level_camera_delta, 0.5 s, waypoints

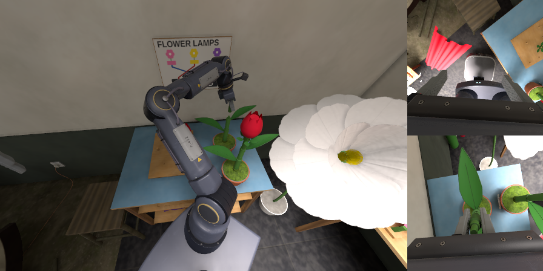R 150 432 582, 37 93 2, 4 0 -100, 19. L -440 268 94, 0 100 0, 57 0 82, 110. Base. Head -55 48. Camera 805, 0 75 66, 100 0 0

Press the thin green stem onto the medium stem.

R499505499500500500489 L500500500500500500500 B500500500
